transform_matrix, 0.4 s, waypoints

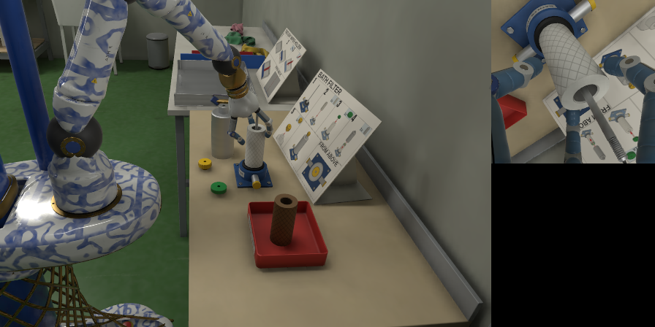R 504 195 164, 37 17 -91, 83 37 41, 72, tips 0 -44 146, 39 22 146, -38 22 147. Base. Camera 271 -787 691, 18 82 -54, 98 -18 6
matrix: -0.407 0.834 0.373 0.504 0.913 0.372 0.166 0.195 -0.001 0.409 -0.913 0.164; gripper: 0.072; thumb: 0.000 -0.044 0.146; index: 0.039 0.022 0.146; middle: -0.038 0.022 0.147
base: 0.000 0.000 0.000

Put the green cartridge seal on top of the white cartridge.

matrix: -0.407 0.834 0.373 0.476 0.914 0.371 0.166 0.180 -0.001 0.409 -0.913 0.218; index: 0.038 0.022 0.146; middle: -0.039 0.022 0.146
base: 0.000 -0.001 0.000
